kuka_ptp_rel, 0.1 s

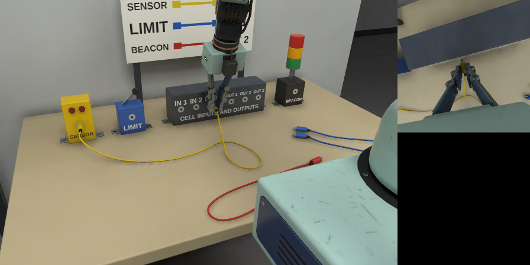R joints -5 53 -12 89 25 25 -23, 656 -36 867, 27 0 -96, 0 -100 0, 12. Torso joints 422. Base. Camera -132 315 1250, 82 -31 -48, -36 -93 0

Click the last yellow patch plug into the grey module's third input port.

PTP_REL {A1 -0.09, A2 0.24, A3 -0.13, A4 -0.59, A5 -0.06, A6 0.35, A7 0.20}
GRIP(0.2)
